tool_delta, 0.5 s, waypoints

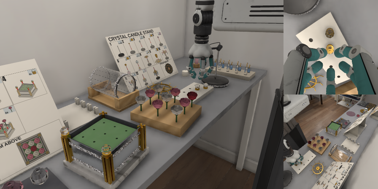R 257 336 949, 0 100 0, -59 0 -81, 34, tips 0 -25 147, 24 -8 147, 15 20 146, -14 20 146, -24 -8 147. Base. Camera 431, -1 41 91, 100 3 0

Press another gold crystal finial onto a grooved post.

R497498505500500500501t500500500i500500500m500500500r500500500l500500500 B500500500
